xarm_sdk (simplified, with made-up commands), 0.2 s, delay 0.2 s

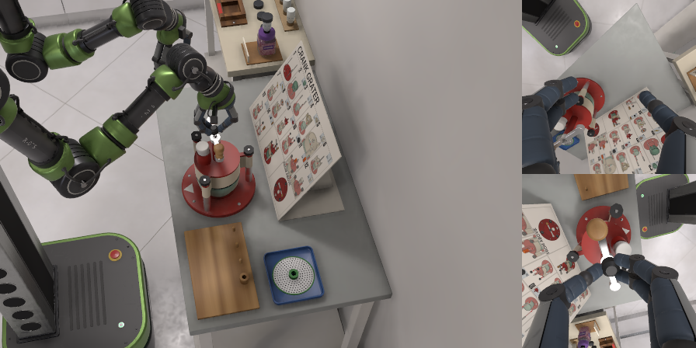R 522 -11 284, -7 1 -100, -99 14 7, 12, tips 0 -15 144, 12 15 146, -12 14 146. L 454 223 302, 0 0 -100, 70 71 0, 80, tips 0 49 146, 12 -48 147, -12 -48 147. Base. Camera 407 -1062 1570, 13 56 -82, 98 -20 2
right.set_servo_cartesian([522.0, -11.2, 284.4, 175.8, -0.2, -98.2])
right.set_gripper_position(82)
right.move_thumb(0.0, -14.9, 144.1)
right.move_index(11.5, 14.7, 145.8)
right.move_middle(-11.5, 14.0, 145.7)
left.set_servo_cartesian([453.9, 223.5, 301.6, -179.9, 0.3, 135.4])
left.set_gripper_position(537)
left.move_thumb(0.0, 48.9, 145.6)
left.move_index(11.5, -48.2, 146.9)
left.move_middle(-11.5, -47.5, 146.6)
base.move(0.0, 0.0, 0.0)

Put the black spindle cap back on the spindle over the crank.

right.set_servo_cartesian([525.2, 3.9, 257.4, 175.8, 0.2, -98.0])
right.set_gripper_position(0)
right.move_thumb(0.0, 1.6, 137.1)
right.move_index(11.5, -0.2, 139.9)
right.move_middle(-11.5, -0.6, 139.9)
left.set_servo_cartesian([453.8, 223.5, 300.8, -180.0, 0.2, 135.3])
left.set_gripper_position(538)
left.move_thumb(0.0, 48.7, 145.6)
left.move_index(11.5, -48.3, 147.0)
left.move_middle(-11.5, -47.6, 146.3)
base.move(0.0, 0.1, 0.0)
